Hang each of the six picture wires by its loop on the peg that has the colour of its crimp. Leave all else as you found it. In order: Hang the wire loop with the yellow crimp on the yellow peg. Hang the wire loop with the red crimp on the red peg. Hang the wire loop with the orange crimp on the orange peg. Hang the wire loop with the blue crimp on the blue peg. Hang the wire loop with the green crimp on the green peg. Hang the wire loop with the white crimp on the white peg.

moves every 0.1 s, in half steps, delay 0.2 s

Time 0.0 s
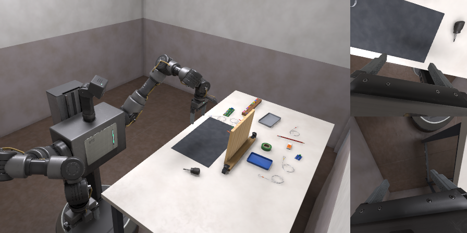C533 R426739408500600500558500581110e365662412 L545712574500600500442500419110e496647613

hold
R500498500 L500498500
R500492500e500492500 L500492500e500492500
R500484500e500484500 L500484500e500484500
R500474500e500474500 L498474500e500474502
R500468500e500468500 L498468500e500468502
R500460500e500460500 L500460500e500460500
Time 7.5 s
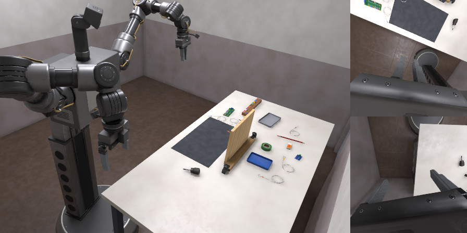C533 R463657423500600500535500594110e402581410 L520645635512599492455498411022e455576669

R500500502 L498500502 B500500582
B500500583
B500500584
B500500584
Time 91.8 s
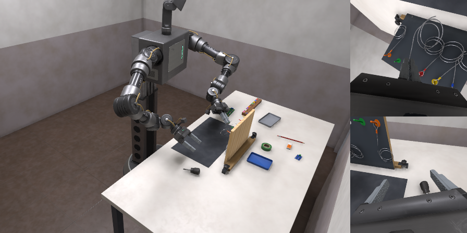C533 R545730532581541457465475410110e452666524 L587713565543535416584520551003e600662672

L496496466503498474500
L503500484501500486500
L506500494
hold
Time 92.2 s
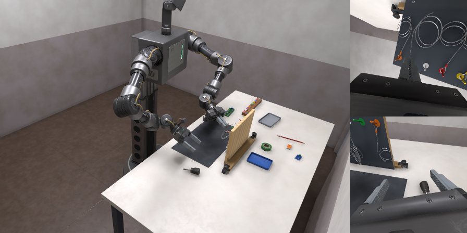C533 R545730531581541457465475410110e452666524 L585712556551526418585501553003e592660662

hold
hold
hold
hold
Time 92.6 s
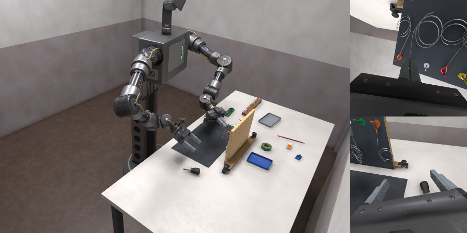C533 R545730532581541457465475410110e452666524 L585712556551526418585500552003e591660661

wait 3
L502500500
L510506494
L519510485
L525512481
L527510481
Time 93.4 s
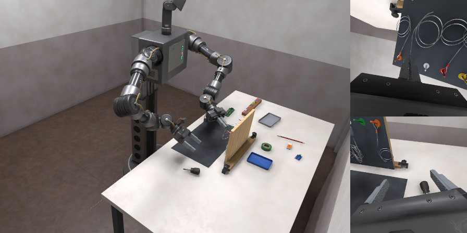C533 R545729532581541457465475410110e452666524 L587713555551526418585500553003e590661660

L525510483
L521508485e494518500
L514508489e496520504
L508508496500500500519e498518504
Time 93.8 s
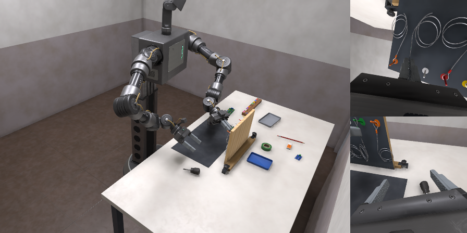C533 R545730532581541457465475410110e452666524 L591715551551526418585500553003e589662660

Le498510500
hold
hold
hold
